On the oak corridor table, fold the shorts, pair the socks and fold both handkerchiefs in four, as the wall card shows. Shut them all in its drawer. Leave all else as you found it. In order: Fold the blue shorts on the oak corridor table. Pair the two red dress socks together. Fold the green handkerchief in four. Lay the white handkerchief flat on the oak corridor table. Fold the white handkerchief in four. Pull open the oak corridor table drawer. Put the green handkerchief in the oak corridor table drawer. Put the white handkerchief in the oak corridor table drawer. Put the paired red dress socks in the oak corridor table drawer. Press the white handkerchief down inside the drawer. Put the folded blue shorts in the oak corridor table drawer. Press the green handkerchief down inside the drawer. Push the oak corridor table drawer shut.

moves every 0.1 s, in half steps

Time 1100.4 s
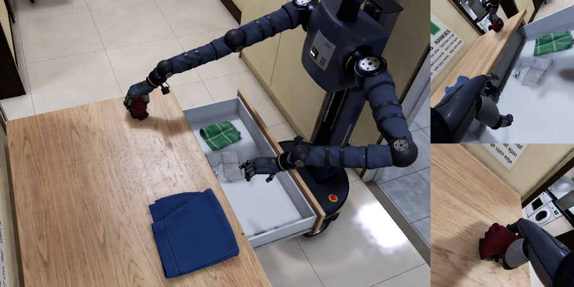C548 R438807570488599496405488472027t515526624i521568625m504569625r488564622l472566609e537745614 L563811491491600502595509470074t515487624i524376615m504419625r487419622l473417609e660736461

hold
Rr500499500
hold
hold
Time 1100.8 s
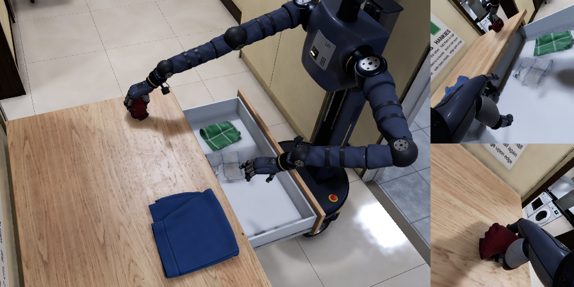C548 R438807570488599496405488472027t515526624i521568625m504569625r488564622l472566609e537742613 L563811491491600502595509470074t515487624i524376615m504419625r487419622l473417609e660736461

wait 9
Re503506495
Re504506491
R500502500e507504490
Re507504490
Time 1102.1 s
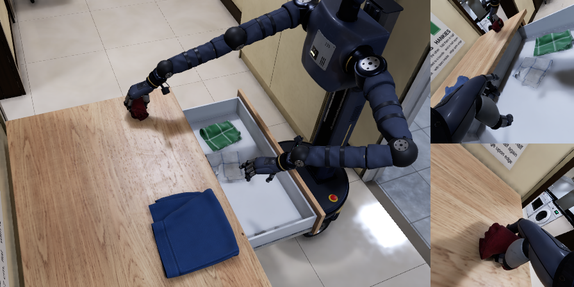C548 R439807569488599496405488471027t515526624i521568625m504569625r488564622l472566609e537743613 L563811491491600502595509470074t515487624i524376615m504419625r487419622l473417609e660736461

hold
hold
hold
hold
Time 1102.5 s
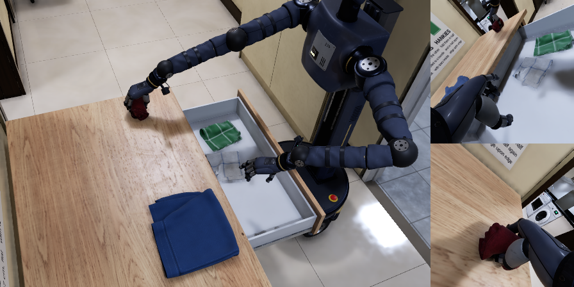C548 R438807570488599497405487472027t515526624i521568625m504569625r488563622l472566609e537743612 L563811490491600502595509470074t515487624i524376615m504419625r487419622l473417609e660736461

hold
R496488500499500502500e483510545
R502482501498500504500
R508482506498500504500
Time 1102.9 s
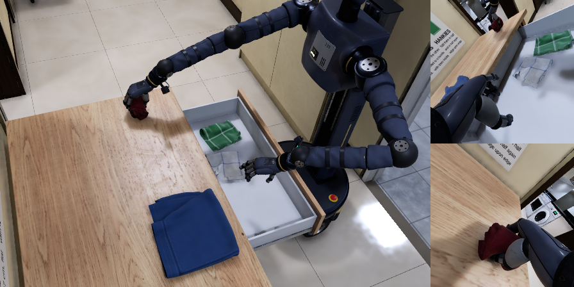C548 R438805570487599496405486472027t515526624i521568625m504569625r488563622l472566609e534745621 L563811490491600503595509470074t515487624i524376615m504419625r487419622l473417609e660736461

R515470505497500505500
R521450502497500510500
R532444502496500513500
R540452504495498515500
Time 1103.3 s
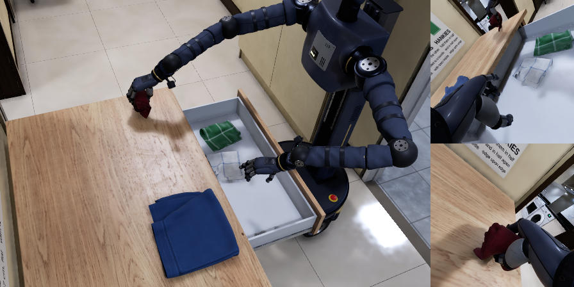C548 R442796571479598495406479473027t515526624i521568625m504569625r488563622l472566609e530745639 L563811490491600502595509470074t515487624i524376615m504419625r487419622l473417609e660736461

R547466505496498513500
R554480504496496509500
R562490501496496509500
R569494500496496507500
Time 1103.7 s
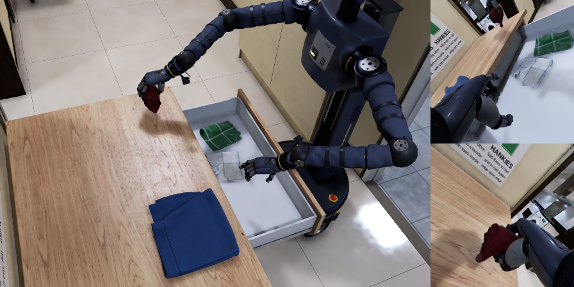C548 R453791572471595491409469472027t515526624i521568625m504569625r488563622l472566609e531746653 L563811491491600502595509470074t515487624i524376615m504419625r487419622l473417609e660736461

R573494500496496507500
R572494502496496507500
R575498501498496508500
R575498501498496508500
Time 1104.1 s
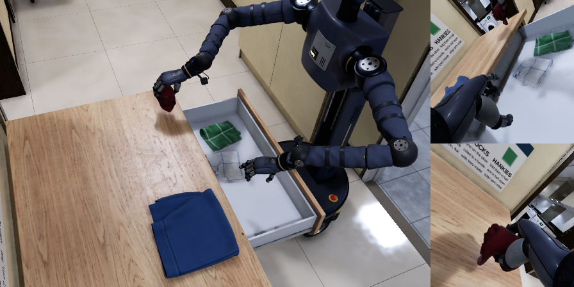C548 R469790572465593488412463470027t515526624i521568625m504569625r488563622l472566609e533750662 L563811491491600502595509470074t515487624i524376615m504419625r487419622l473417609e660736461

R572500502498496508500
R570504503497496505500
R567508504498498504500e510512520
R566512506498498504500e509510518
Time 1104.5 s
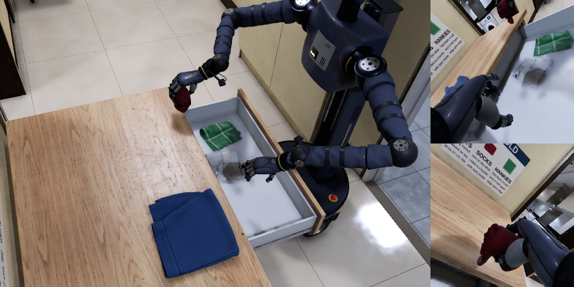C548 R484790572460591485415458469027t515526624i521568625m504569625r488563622l472566609e536754668 L563811491491600502595509470074t515487624i524376615m504419625r487419622l473417609e660736461

R564518505499496502500
R564522505499496502500
R562524506499496502500
R556524505499496502500
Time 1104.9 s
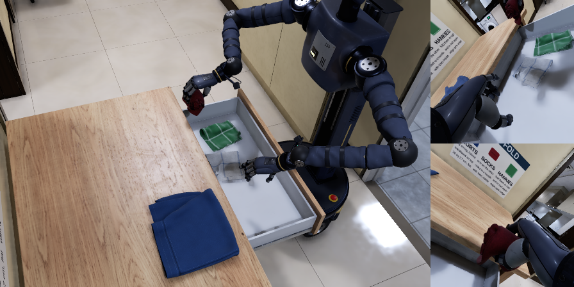C548 R498795573459590483417456467027t515526624i521568625m504569625r488563622l472566609e539758671 L563811491491600502595509470074t515487624i524376615m504419625r487419622l473417609e660736461

R547522505
R536518504499498502500
R521512502e504504502
R509506500
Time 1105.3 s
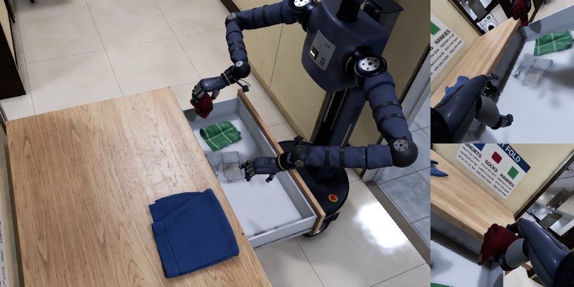C548 R505799574458589482418454466027t515526624i521568625m504569625r488563622l472566609e541761672 L563811491491600502595509470074t515487624i524376615m504419625r487419622l473417609e660736461

hold
hold
hold
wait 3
R504516500500500504500
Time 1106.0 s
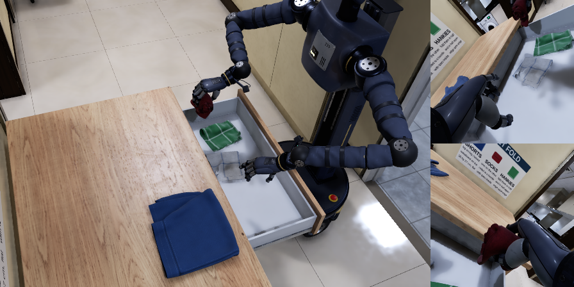C548 R505799574458589482418455466027t515526624i521568625m504569625r488563622l472566609e540761672 L563811491491600502595509470074t515487624i524376615m504419625r487419622l473417609e660736461

R507532499499500506500
R508550497496500507500
R507558495495500511500
R507564490494500513500e518536486
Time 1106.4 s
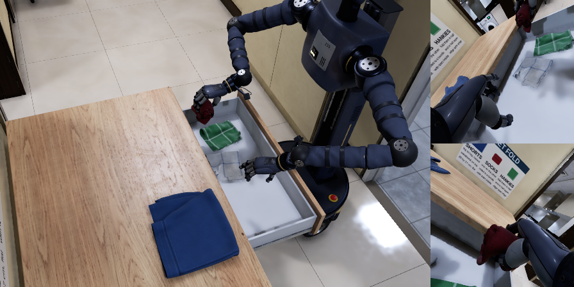C548 R507808573453586480421449467027t515526624i521568625m504569625r488563622l472566609e544767671 L563811491491600502595509470074t515487624i524376615m504419625r487419622l473417609e660736461

R506564487494500513500e516534481
R500562487493500514500e519536478
R495560487495500515500e520536477
R485556486496500513500e515530474
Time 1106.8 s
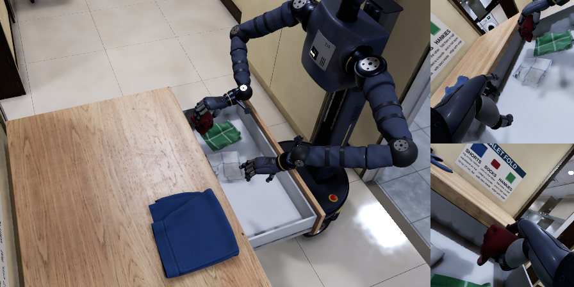C548 R506821570444580477426440469027t515526624i521568625m504569625r488563622l472566609e548774666 L563811490491600502595509470074t515487624i524376615m504419625r487419622l473417609e660736461

R476552486494500513500e511524472
R469542487495500511500
R470536488496500507500
R474524490
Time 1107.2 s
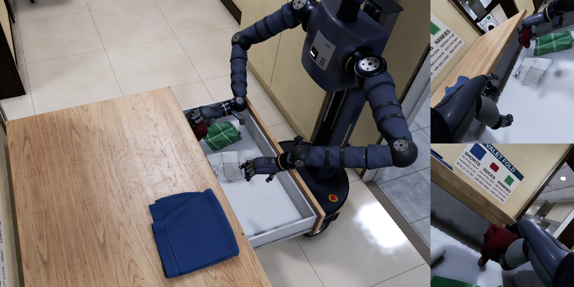C548 R500831567438574474431433471027t515526624i521568625m504569625r488563622l472566609e549779660 L563811490491600502595509470074t515487624i524376615m504419625r487419622l473417609e660736461

R481514493
R491506496
hold
hold
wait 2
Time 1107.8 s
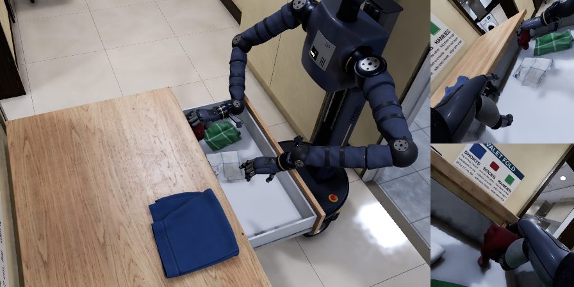C548 R498833566438574474431433472027t515526624i521568625m504569625r488563622l472566609e550779658 L563811491491600502595509470074t515487624i524376615m504419625r487419622l473417609e660736461

R500504500
R500510500501500498500
R502514501502500496500
R504514502503500495500
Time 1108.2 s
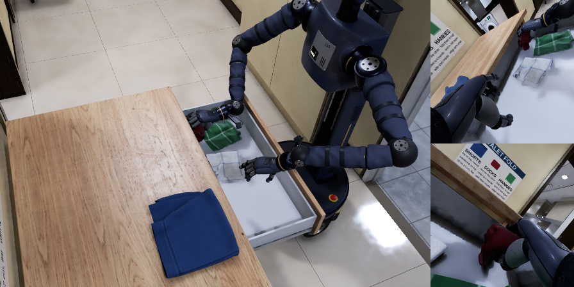C548 R498835566439576475430434471027t515526624i521568625m504569625r488563622l472566609e550780658 L563811491491600502595509470074t515487624i524376615m504419625r487419622l473417609e660736461

R507514504504500493500
R512512503504500491500
R511512505503500488500
R509514504503500488500
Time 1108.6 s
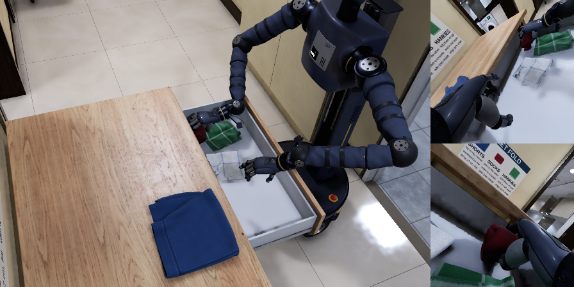C548 R500838567445580477426440469027t515526624i521568625m504569625r488563622l472566609e550780659 L563811491491600502595509470074t515487624i524376615m504419625r487419622l473417609e660736461

R505516503506500487500
R504516502507500486500
R502512501506500487500
R500510500505500489500e491490496
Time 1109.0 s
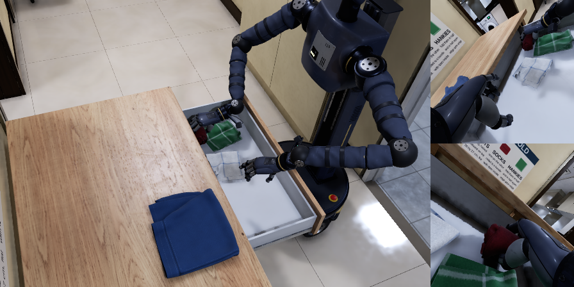C548 R501842567453586481421449467027t515526624i521568625m504569625r488563622l472566609e550779659 L563811491491600502595509470074t515487624i524376615m504419625r487419622l473417609e660736461

R498508499503500490500
R498506499502500492500
R500504500502500496500
hold
hold
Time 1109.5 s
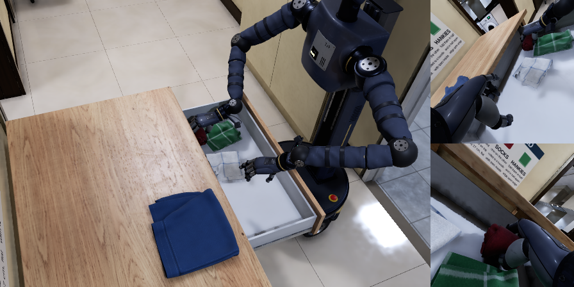C548 R501843567457588482418453466027t515526624i521568625m504569625r488563622l472566609e549778658 L563811491491600502595509470074t515487624i524376615m504419625r487419622l473417609e660736461

hold
Rt499497500i500503500m500502500r500503500l500502500
R496498498t499487501i500512501m500512501r500513502l500510501
R495498497t500477501i500523501m500517501r500527501l499525499
R495496497501500498500t500476500i500523500m500521500r500524500l498527497
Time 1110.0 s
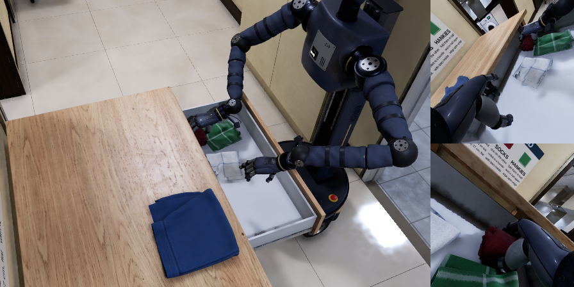C548 R500842567456588482418453466056t515513625i521585627m504582626r487583624l471584610e548778657 L563811491491600502595509470074t515487624i524376615m504419625r487419622l473417609e660736461

R496496498m500516499l501518496
R498500499t500485498m500510499r500509498l501508497
R497502501501500498500t500487498
R496500500t500487498
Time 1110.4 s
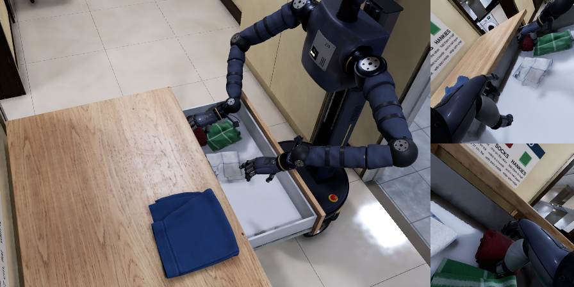C548 R499841566458589483418454466080t515501624i521595626m504595625r487595621l472596606e548777657 L563811491491600502595509470074t515487624i524376615m504419625r487419622l473417609e660736461

R496500498501500498500t500489498r500501500
R496500498t500491499
R496500498501498498500t500494499
R496500498t500496499
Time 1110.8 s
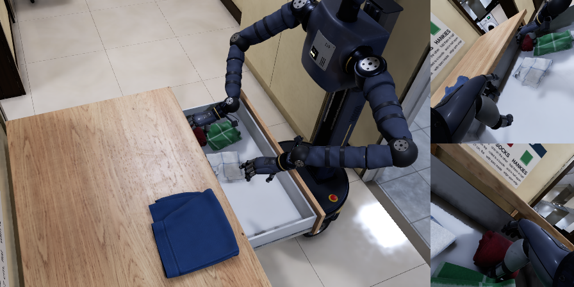C548 R498841566459590483417456465088t515493624i521595626m504595625r487596621l472597606e547777657 L563811491491600502595509470074t515487624i524376615m504419625r487419622l473417609e660736461

R496498500501500498500t500499500
R496498498t500501500
R495496497t500504501
R495496497t500506501
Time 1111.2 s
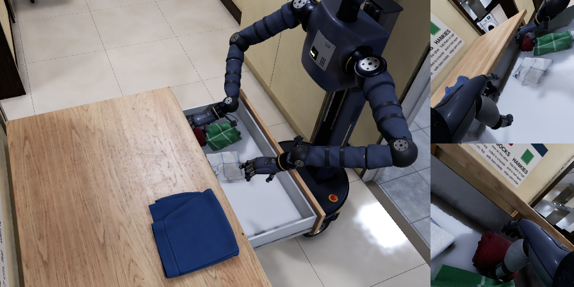C548 R497840566460590483417456465086t515494624i521595626m504595625r487596621l472597606e547776656 L563811491491600502595509470074t515487624i524376615m504419625r487419622l473417609e660736461

R495494497501500498500
R496496498
R495496497
R496498498501500498500t500501500
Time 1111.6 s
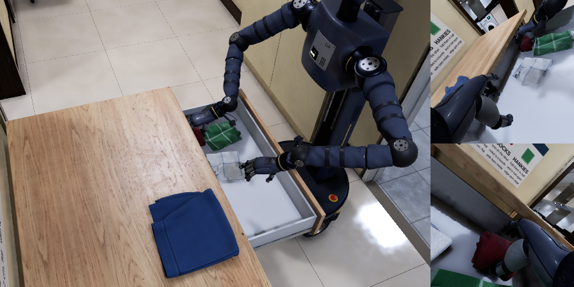C548 R496840565460590484417457465083t515497624i521595626m504595625r487596621l472597606e546776656 L563811491491600502595509470074t515487624i524376615m504419625r487419622l473417609e660736461

R496496498
hold
hold
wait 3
R508500497
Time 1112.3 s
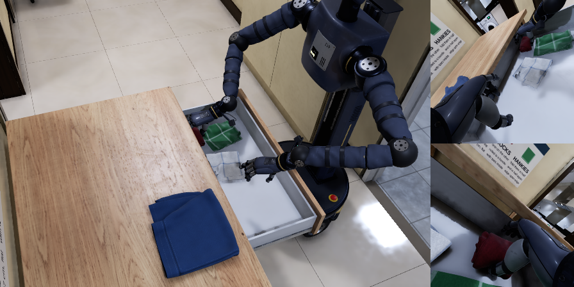C548 R496839565461591484416458465082t515498624i521595626m504595625r487596621l472597606e546775656 L563811491491600502595509470074t515487624i524376615m504419625r487419622l473417609e660736461

R517498493501500498500
R523496485502500496500
R523496480502500496500e497500483
R524498478e498500481
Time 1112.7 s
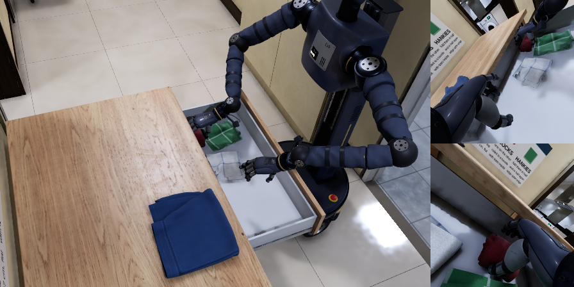C548 R501839562463592485416460465082t515498624i521595626m504595625r487596621l472597606e546776654 L563811491491600502595509470074t515487624i524376615m504419625r487419622l473417609e660736461

R524498478501500498500
R528496483
R533496492499500502500
R534496499
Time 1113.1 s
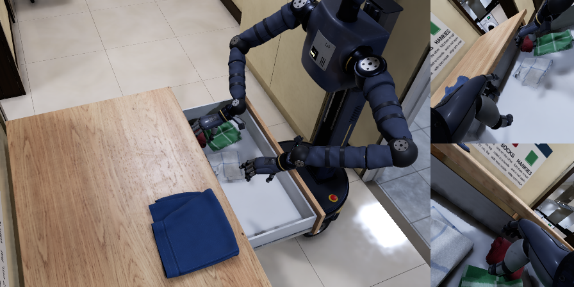C548 R507838559463591485416460465082t515498624i521595626m504595625r487596621l472597606e547777652 L563811490491600502595509470074t515487624i524376615m504419625r487419622l473417609e660736461

R530492503
R526484506
R525478508
R522474509
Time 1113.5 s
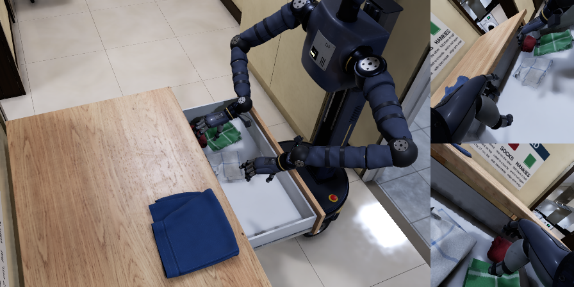C548 R513834560462591484416459465082t515498624i521595626m504595625r487596621l472597606e548778654 L563811491491600502595509470074t515487624i524376615m504419625r487419622l473417609e660736461

R521472508e493490510
R519472507
R517472506
R516472503501500498500
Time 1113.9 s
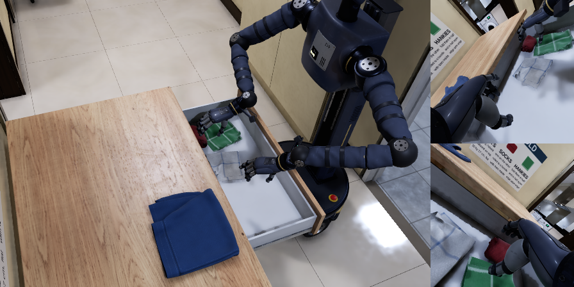C548 R517828561463591484416460465082t515498624i521595626m504595625r487596621l472597606e547776656 L563811491491600502595509470074t515487624i524376615m504419625r487419622l473417609e660736461

R516472503
R516470503501500498500
R515470505
R514468503501500498500
